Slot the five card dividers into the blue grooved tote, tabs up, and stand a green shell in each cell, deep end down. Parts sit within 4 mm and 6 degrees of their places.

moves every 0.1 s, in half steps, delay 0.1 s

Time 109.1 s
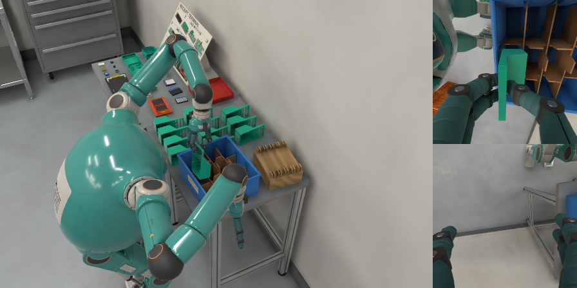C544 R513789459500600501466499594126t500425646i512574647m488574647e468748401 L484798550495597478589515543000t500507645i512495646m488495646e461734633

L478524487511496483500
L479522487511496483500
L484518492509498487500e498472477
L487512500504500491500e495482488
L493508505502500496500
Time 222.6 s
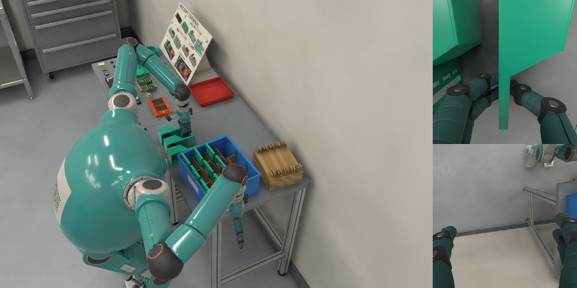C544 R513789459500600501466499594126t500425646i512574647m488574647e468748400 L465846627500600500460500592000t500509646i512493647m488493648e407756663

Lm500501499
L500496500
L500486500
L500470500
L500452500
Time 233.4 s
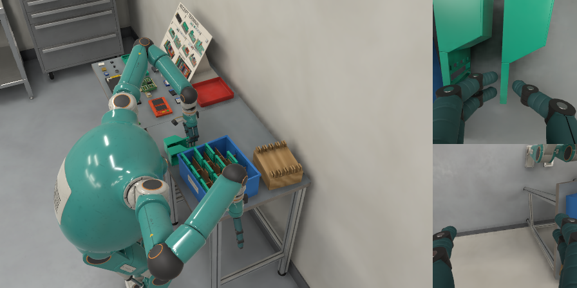C544 R513789459500600501466499594126t500425646i512574647m488574647e468748401 L473839610500600500455500589019t500519646i512483647m488482646e424755662

L498528504
L499516502
L499508502
hold
L500500500
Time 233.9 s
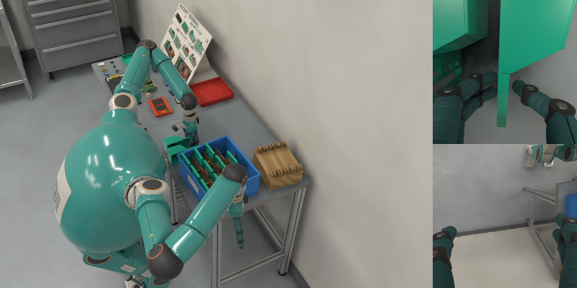C544 R513789459500600501466499594126t500425646i512574647m488574647e468748400 L473846611500600500455500590019t500519646i512483647m488482646e426758662

hold
Lt500495500i500504500m500504500
Lt500494500i500505500
Li500505500m500504500
Lt500494500i500505500m500505500
Lt500494500i500505500
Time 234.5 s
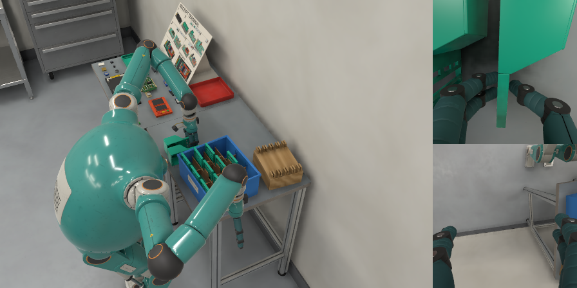C544 R513789459500600501466499594126t500425646i512574647m488574647e468748400 L473846611500600500455500589010t500513646i512487647m488486646e426758662

Lt500494500i500505500m500505500
Lt500495500i500506500m500505500
Lt500500499i500506500m500500499
L500498500t500498499i500501499m500501499
L500490500i500500499
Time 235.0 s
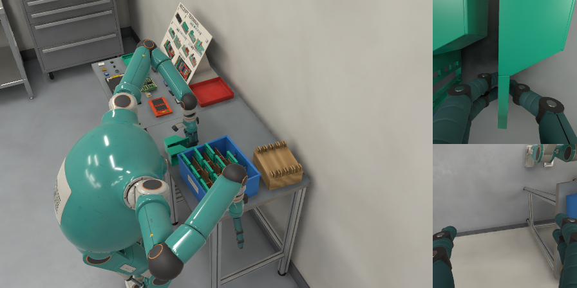C544 R513789459500600501466499594126t500425646i512574647m488574647e468748400 L473846611500600500455500589001t500509646i512493648m488489647e426758662

L500480500i500499499
L500462500
L500446500
L498434499
L496430498502500501500
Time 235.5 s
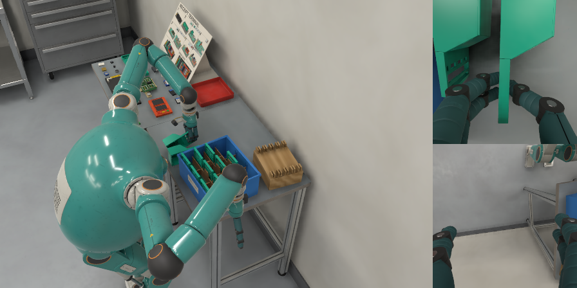C544 R513789459500600501466499594126t500425646i512574647m488574647e468748401 L472837611500600500455500589000t500508646i512491647m488489646e423755662

L492430494506502505500
L487430491510502507500
L483434489513500506500
L483440489513500506500i500502499e513470488
L488456492508500506500
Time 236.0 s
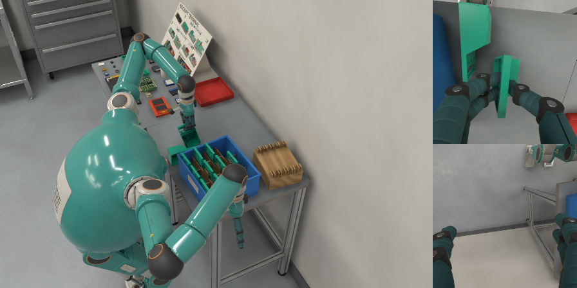C544 R513789459500600501466499594126t500425646i512574647m488574647e468748400 L469818609497600508456492589000t500508646i512491647m488489646e421749660

L493472496504500504500
L496488498i500501500
L500496500
hold
hold
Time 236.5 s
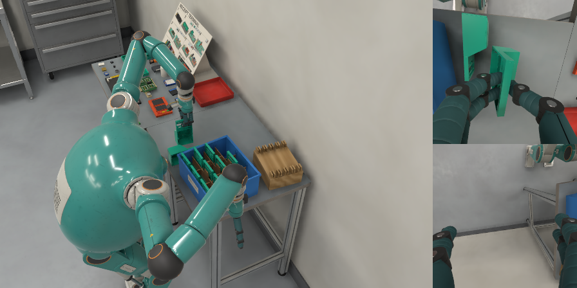C544 R513789459500600501466499594126t500425646i512574647m488574647e468748401 L468812608494599511456488589000t500508646i512492647m488489646e422746659

L500488500t500497499m500501500
L501470498t500496498i500502499m500502499
L504444496500502500500i500503499m500503499
L510424489500506500500t500496498i500504498m500504499
L524414474500518500500t500495498i500504498m500504499
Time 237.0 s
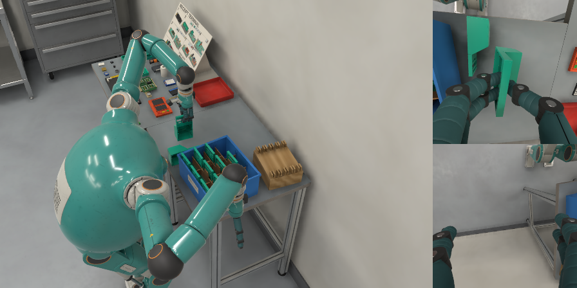C544 R513789459500600501466499594126t500425646i512574647m488574647e468748401 L468804607495599511457488589000t500506645i512492646m488490646e422744658

L541416458498530499500i500504498e551460470
L563440438497542501500e577458458
L577466422497550501500e596464447
L583486414496554500500t500495498i500504499m500504499
L584496413496556498500t500494497i500505498m500505498
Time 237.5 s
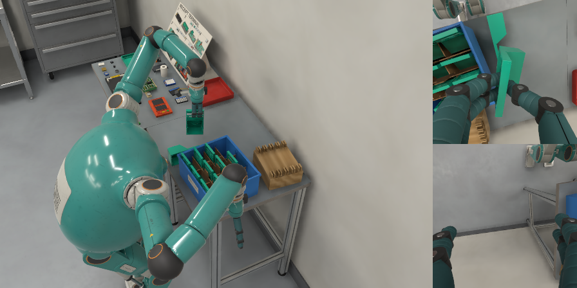C544 R513789459500600501466499594126t500425646i512574647m488574647e468748400 L483787592498599511491489599000t500506645i512493646m488491646e438734649

L585502411496558498500t500493497
L585500411496558500500e588502428
L585500411494558499500i500505498e580508426
L585500411495558497500e574510419
L586500413496558498500e569516416
